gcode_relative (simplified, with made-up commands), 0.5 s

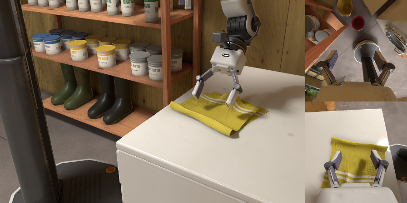R 459 -452 894, -53 -51 -68, -70 71 0, 79. L 564 247 986, 0 0 -100, 0 -100 0, 96. Camera 214 -1146 1252, 12 89 -44, 99 -16 -4

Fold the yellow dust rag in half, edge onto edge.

T1 G91 G1 X-10.5 Y-7.0 Z-31.5 A0.2 B0.0 C-10.1 S79.1
